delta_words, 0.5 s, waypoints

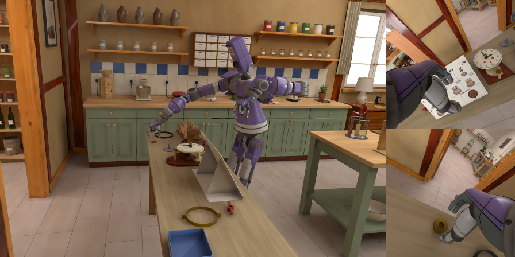R -281 722 2264, 0 100 0, -100 0 -3, 60, tips 15 9 125, 23 84 125, 7 84 126, -10 41 66. L 309 407 1738, 0 100 0, 96 0 26, 56, tips 15 -11 125, 24 -83 126, 6 -82 125, -10 -40 66. Base. Camera 779, 1 27 96, 100 -5 0

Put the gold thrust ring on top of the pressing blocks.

R down 41 near 2 ccw 1 close 1t500499500m500500500r500500500 L right 0 open 1t500500500i500500500m500500500r500500500 B500500500
